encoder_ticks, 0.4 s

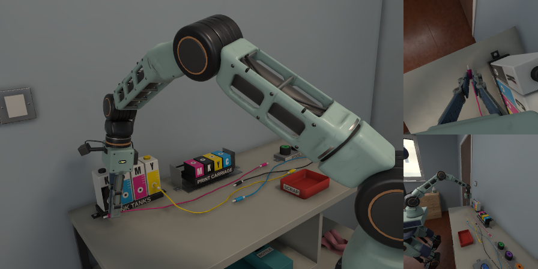R joints -25 49 -17 72 26 57 -82, 636 211 56, 6 17 -98, 99 -12 4, 10. Torso joints 337. Base. Camera -146 447 496, 79 -54 -30, -58 -81 -6
1761,2609,1856,2862,2342,2699,1114,10,337,0,0,2048

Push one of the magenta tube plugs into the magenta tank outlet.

1611,2484,1754,3045,2366,2635,1393,0,337,0,0,2048
